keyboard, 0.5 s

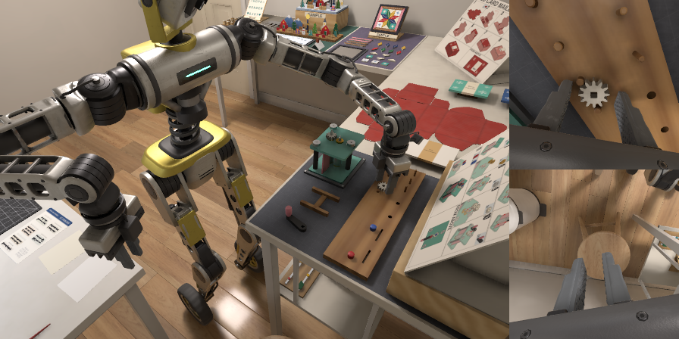R -284 521 370, 0 100 0, 26 0 97, 20. L 330 680 698, 0 100 0, 20 0 -98, 50. Base. Camera 715, -5 65 76, 100 8 0

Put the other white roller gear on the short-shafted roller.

L> f4 x40
